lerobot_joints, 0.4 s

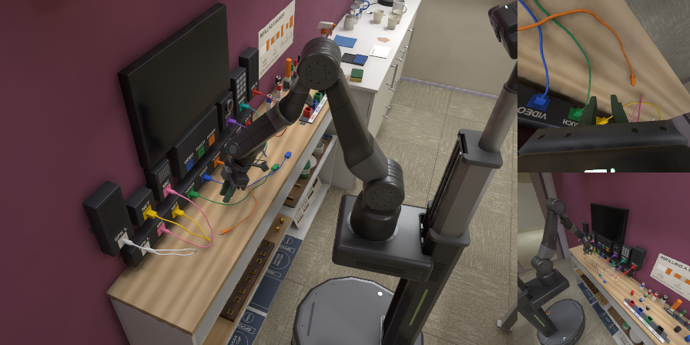R joints -4 38 99 31 25 -57, 555 23 94, 35 24 -91, -57 82 -1, 25. Torso joints 523. Base. Camera 196 971 1113, 18 -72 -67, -97 -25 0
{"j1.pos": -3.6, "j2.pos": 37.7, "j3.pos": 98.5, "j4.pos": 30.7, "j5.pos": 24.8, "j6.pos": -57.5, "grip.pos": 23, "t1.pos": 523.0, "forward.pos": 0.0, "left.pos": 0.0, "turn_left.pos": 0.0}

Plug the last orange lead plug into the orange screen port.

{"j1.pos": -10.8, "j2.pos": 40.1, "j3.pos": 99.5, "j4.pos": 36.8, "j5.pos": 23.4, "j6.pos": -67.8, "grip.pos": 23, "t1.pos": 523.1, "forward.pos": 0.0, "left.pos": 0.0, "turn_left.pos": 0.0}
